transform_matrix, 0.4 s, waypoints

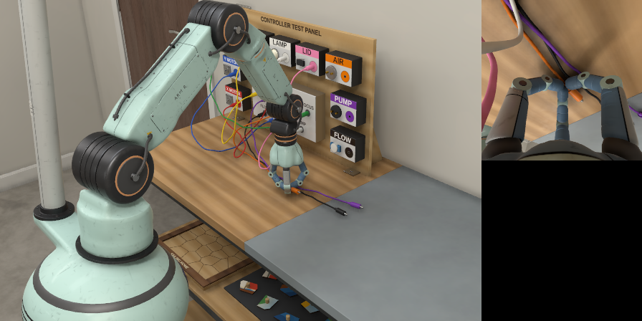R 515 100 5, 0 0 -100, 28 -96 0, 2, tips 0 -6 134, 13 8 132, -4 4 134. Base. Camera -422 -962 828, 53 72 -45, 78 -62 -7
matrix: 0.960 0.280 0.002 0.515 0.280 -0.960 -0.001 0.100 0.001 0.002 -1.000 0.005; gripper: 0.002; thumb: 0.000 -0.006 0.134; index: 0.013 0.008 0.132; middle: -0.004 0.004 0.134
base: 0.000 0.000 0.000

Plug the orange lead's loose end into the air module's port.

matrix: 0.960 0.280 0.001 0.495 0.280 -0.960 -0.001 0.054 0.001 0.001 -1.000 0.043; gripper: 0.000; thumb: 0.000 0.004 0.127; index: 0.004 0.003 0.126; middle: 0.008 -0.005 0.123
base: 0.000 -0.001 0.000
